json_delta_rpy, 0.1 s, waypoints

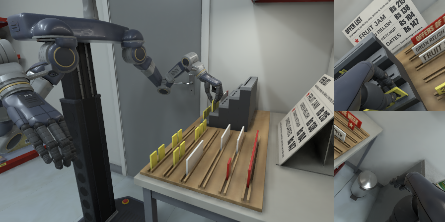R 320 -422 176, 0 0 -100, 100 0 0, 96, tips 15 -12 123, 21 106 124, 4 106 125, -13 107 122, -28 104 102. L 488 287 143, 9 -1 -100, -100 -2 -9, 1, tips 14 -39 125, 24 -55 126, 6 -56 125, -10 -43 56, -22 -42 51. Base. Camera 729 -638 378, -46 84 -29, 88 47 -3

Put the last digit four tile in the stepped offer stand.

{"right": {"position": {"x": 0.0, "y": -0.1, "z": -0.1}}, "left": {"position": {"x": -0.4, "y": 0.9, "z": -13.6}, "grip": 0.00, "thumb": {"thumb_x": 1.5, "thumb_y": -13.3, "thumb_z": -4.7}, "index": {"index_x": -1.6, "index_y": 7.4, "index_z": -2.6}, "middle": {"middle_x": -0.4, "middle_y": 5.9, "middle_z": -2.6}, "ring": {"ring_x": -0.1, "ring_y": -0.2, "ring_z": -0.2}, "little": {"little_x": 0.6, "little_y": 0.8, "little_z": -0.3}}, "base": {"forward": -0.1, "left": -0.1, "turn_left": 0.0}}
